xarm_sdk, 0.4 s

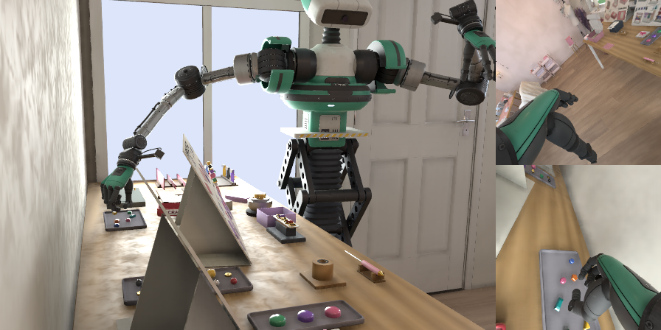R 194 -726 31, 1 0 -100, 85 -53 1, 10, tips 18 29 106, 18 64 108, 6 43 74, -10 40 66, -21 39 59. L 434 275 439, 0 0 -100, -100 0 0, 96, tips 15 12 123, 21 -106 124, 4 -106 125, -13 -107 122, -28 -104 102. Base. Camera 1620 -643 391, -97 21 -15, 21 98 1
right.set_servo_cartesian([194.3, -726.1, 31.5, 179.7, -0.2, 57.7])
right.set_gripper_position(89)
right.move_thumb(17.9, 28.8, 106.3)
right.move_index(17.7, 64.5, 107.6)
right.move_middle(6.2, 43.2, 74.0)
right.move_ring(-9.5, 40.4, 65.5)
right.move_little(-21.4, 38.5, 59.5)
left.set_servo_cartesian([434.1, 274.7, 438.8, 179.9, 0.1, -90.1])
left.set_gripper_position(850)
left.move_thumb(15.0, 12.0, 123.1)
left.move_index(21.1, -105.7, 124.2)
left.move_middle(4.0, -106.2, 125.3)
left.move_ring(-12.6, -106.9, 121.5)
left.move_little(-28.2, -104.4, 102.2)
base.move(0.0, 0.0, 0.0)

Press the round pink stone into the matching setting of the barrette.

right.set_servo_cartesian([207.7, -712.5, 19.4, 179.7, -0.1, 57.7])
right.set_gripper_position(86)
right.move_index(17.6, 63.7, 107.5)
right.move_middle(6.2, 43.3, 74.2)
right.move_ring(-9.6, 40.5, 65.5)
right.move_little(-21.3, 38.5, 59.5)
left.set_servo_cartesian([434.0, 274.7, 438.9, 179.9, 0.1, -90.1])
base.move(0.0, -0.1, 0.0)
